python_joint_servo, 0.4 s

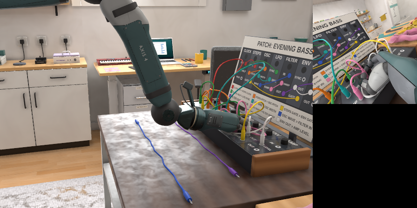R joints 28 73 86 -52 76, 713 -307 880, 91 18 -37, 19 -98 1, 0, tips 19 37 105, 19 56 108, 7 45 62. Torso joints 705. Camera -11 -821 1188, 61 75 -28, 77 -63 -1
arm.servo_j([0.490, 1.268, 1.510, -0.910, 1.331])
arm.gripper.move(0.000)
arm.move_thumb(0.019, 0.037, 0.105)
arm.move_index(0.019, 0.056, 0.108)
arm.move_middle(0.007, 0.045, 0.062)
torso.move(0.705)

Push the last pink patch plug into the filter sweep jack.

arm.servo_j([0.489, 1.267, 1.513, -0.904, 1.333])
arm.gripper.move(0.001)
arm.move_thumb(0.019, 0.051, 0.097)
arm.move_index(0.021, 0.042, 0.098)
arm.move_middle(0.007, 0.044, 0.065)
